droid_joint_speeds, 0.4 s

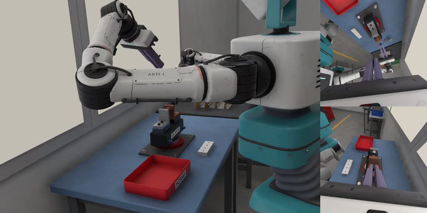R joints 77 20 -64 50 -62 92 -81, 543 -28 1030, -30 73 -62, 93 38 0, 8. L joints 91 60 -59 105 -57 77 147, 443 132 1213, 14 -73 -67, 99 12 8, 4. Torso joints 392. Base. Camera -344 812 1355, 73 -63 -27, -66 -75 -6

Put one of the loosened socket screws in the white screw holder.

[0.01, 0.65, -0.13, 1.48, -0.46, -0.73, 1.22, 1.00, 0.00, 0.00, 0.00, -0.01, 0.00, 0.00, 0.00, 1.00, 0.000, 0.000, 0.000, 0.000]
